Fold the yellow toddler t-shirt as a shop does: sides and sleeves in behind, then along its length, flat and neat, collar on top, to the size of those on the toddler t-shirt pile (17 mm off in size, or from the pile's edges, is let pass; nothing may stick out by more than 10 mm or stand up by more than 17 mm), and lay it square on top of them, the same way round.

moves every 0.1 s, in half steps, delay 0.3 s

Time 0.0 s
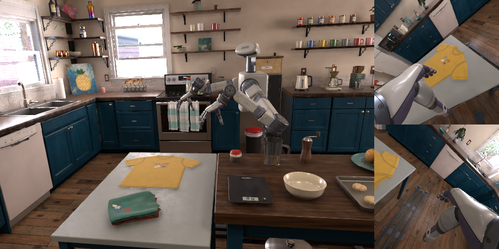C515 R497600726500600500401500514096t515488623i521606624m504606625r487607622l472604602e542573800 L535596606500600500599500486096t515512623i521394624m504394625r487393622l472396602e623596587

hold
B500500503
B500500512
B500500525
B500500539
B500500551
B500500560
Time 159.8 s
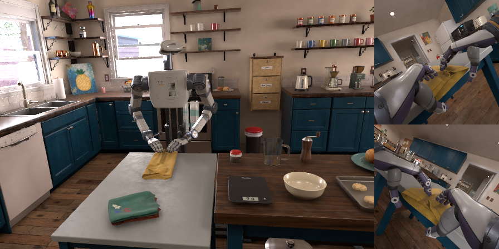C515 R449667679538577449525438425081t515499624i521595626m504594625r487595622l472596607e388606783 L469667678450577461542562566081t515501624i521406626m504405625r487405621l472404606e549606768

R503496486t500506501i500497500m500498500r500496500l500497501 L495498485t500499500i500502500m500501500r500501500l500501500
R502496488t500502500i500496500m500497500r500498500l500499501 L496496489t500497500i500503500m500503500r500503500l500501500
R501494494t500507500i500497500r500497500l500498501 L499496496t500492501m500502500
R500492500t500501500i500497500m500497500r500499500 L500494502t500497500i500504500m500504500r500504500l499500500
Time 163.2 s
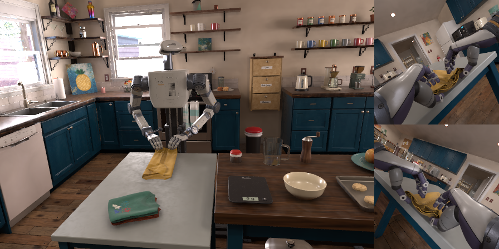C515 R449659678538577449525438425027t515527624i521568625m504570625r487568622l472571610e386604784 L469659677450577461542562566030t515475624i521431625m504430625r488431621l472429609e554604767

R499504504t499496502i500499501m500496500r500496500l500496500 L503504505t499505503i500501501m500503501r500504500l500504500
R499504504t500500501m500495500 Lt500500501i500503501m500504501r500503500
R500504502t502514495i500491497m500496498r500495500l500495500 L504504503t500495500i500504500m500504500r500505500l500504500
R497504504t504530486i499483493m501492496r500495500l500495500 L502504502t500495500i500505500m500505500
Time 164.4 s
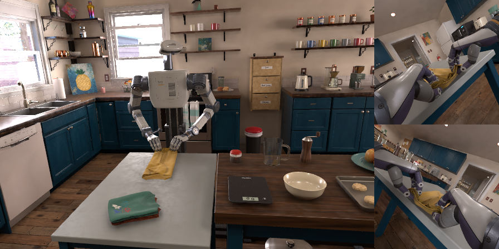C515 R448661679538577449525438425001t514542622i517558624m504557623r487555622l472557610e386603785 L470661678450577461542562566001t516459623i520442625m504443624r488447622l473444609e553604768

Ri501476489r500499500 Lr500501500l500502500
Lt505463478r500501500
Lr500501500
Lt504463477i498525489r500501500
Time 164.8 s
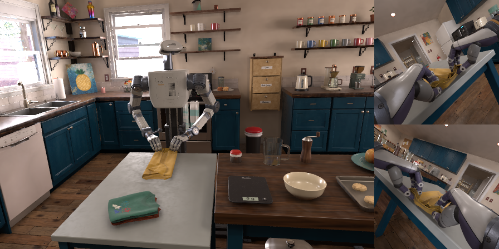C515 R448661679538577449525438425001t515542622i518558625m504557624r487553622l473555610e386603785 L470661678450577461542562566001t516458623i520442625m504443625r488447622l473445609e553604768

Lm499513494
hold
Lr500501500
Lt505462477i498526488l500501500
Rt505535479 Lr500501500
hold
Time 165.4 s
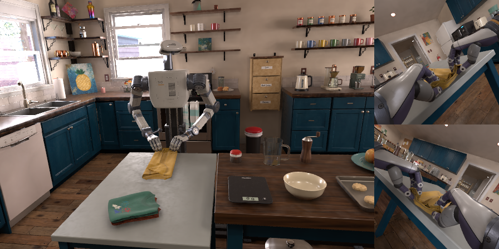C515 R448661679538577449525438425001t515542622i519558625m505557624r487553622l472555610e386603785 L470661678450577461542562566000t517458623i521442626m503444625r488449622l473447609e553604768

hold
Rm500489495l500499500 Lm502512494
hold
R500498498 L502498500
R499488496 L501488496
R499476492502500500500 L501476492502498498500
R498468489504500501500 L500468490
R500464488504500501500 L500466490505498497500
R499462486504500501500 L498464487
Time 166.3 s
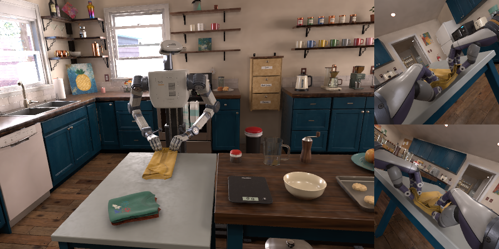C515 R448660679538577449525438425001t515542622i519558625m505557624r487553622l472554610e386603785 L470660678450577461542562566000t517457623i521441626m503444625r488450622l473448609e554604768

R499462484504500501500m500489496 L499462484504498499500
R497462481504500501500 L499460482504498499500
R498462479504500501500i500475489r500499500 L500460480505498497500
R498460475504500501500m500489495 L500460478503498496500
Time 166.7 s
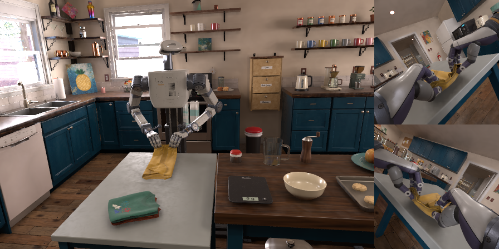C515 R448654677538579451525440424001t515542622i519558625m505557624r487553622l472554610e384602785 L470654676451579462543559568000t517457623i521441626m503445625r488450622l473448609e558603766

R499460473506500501500 L499460473504496499500
R499460471506500501500m500488495r500499500l500499500 L497460469504496499500
R497460469506500501500t505537478 L498460467505496497500
R496462465504500503500 L498462465505498497500e521522443
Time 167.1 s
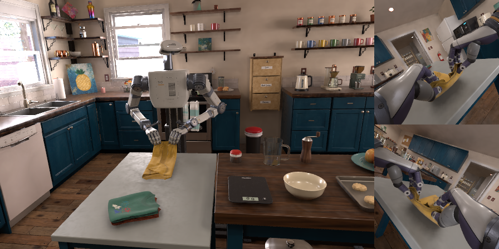C515 R447645672537580454525443422001t516541622i522557625m505557625r487552622l472554610e382603783 L470645671453581463542557571000t517457623i521441626m503445625r488450622l473448609e563605760

R497462461504498503500i497475488 L499464463505498497500e517524438
R497464459506498501500m500488494r500499500l500499500 L499466459505498497500e512526435
R496468457508500501500 L498466457505496497500e504530436
R494470454508500501500 L496468455507496497500
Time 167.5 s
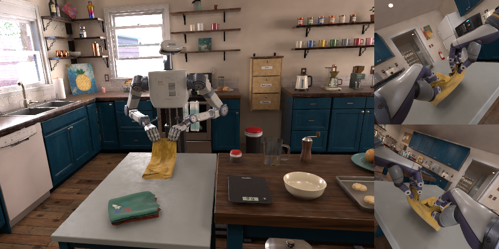C515 R447637666536582457526446420000t517541623i522557625m505557625r487551622l472553610e380607777 L470637665455582465542554573000t517457623i521441626m503445625r488450622l473448609e567609751

R496472453509500504500e491536427 L496472455509496496500
R497470451511500504500e491538417 L496472453513496494500
R497472451515500505500e498538412 L497472451515496495500
R497474451515500505500e503536407 L497472451516496493500
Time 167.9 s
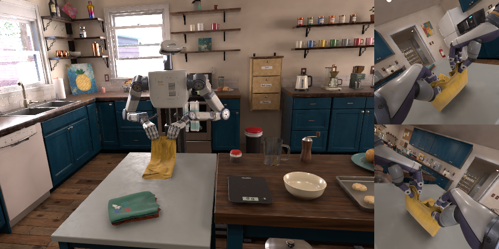C515 R446632659536585460527450418000t516541623i521557626m504556625r487550622l472552610e378614767 L469632657458584467541550576000t517457623i521441626m503445625r488450622l473448609e568614738

R497474451515500505500e505530403 L497472451516498493500
R495476448517500505500e508524400 L497476449516498493500
R496478446517500505500t505538477e508518398 L497480447516496493500
R496482444517500505500 L496482444516496493500
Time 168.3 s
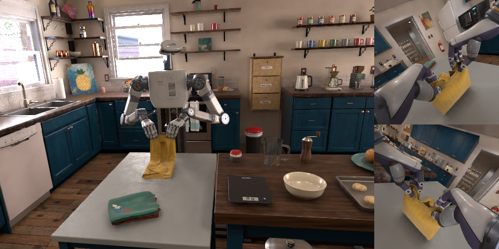C515 R445627649533589469528459413000t516541623i521557626m504556625r487550622l472552610e377621749 L469627648462589474541541581000t517457623i521441626m503445625r488450622l473448609e564620722

R496486444517500505500i498474488 L496486444516496493500
R496490444515500505500 L496488444516496493500
R496492444515500505500m501488494 L496492444516496493500
R496496444515500505500r500499500 L496496444516498493500
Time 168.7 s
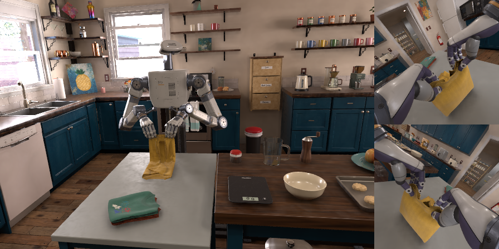C515 R444622638530593480530471409000t516541623i521557626m504556625r487550622l472552610e379625729 L468622637467593484541529587000t517457623i521441626m503445625r488450622l473448609e558624705

R496498444513500504500 L498500445513500494500
R496504444511500504500 L498504443513500496500
R496506446512500502500 L498506445513500498500
R495510448512500502500 L497508447511500496500
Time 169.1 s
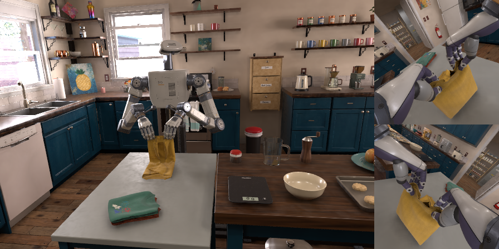C515 R443621627527596491531482406000t516541623i521557626m504556625r487550622l472552610e381624712 L467621626472596494540518590000t517457623i521441626m503445625r488450622l473448609e551624690

R495512450512500502500 L497512449511500496500
R495516450512500502500 L497516451511500496500
R497516451512500502500 L496518453511500498500
R498518455510500502500 L498520455511500498500
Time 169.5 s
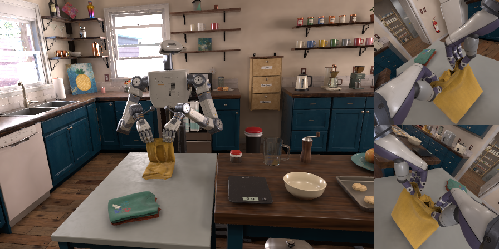C515 R443623617526597499531491405000t516541623i521557626m504556625r487549622l472552610e383622700 L466622616475597502541509591000t517457623i521441626m503445625r488450622l473448609e547622680

R497520459509500504500 L498520457511498496500
R497524461509500504500 L497522459509500496500
R497524463510500502500 L497524463509500497500
R496524465510500502500 L498526465509500497500
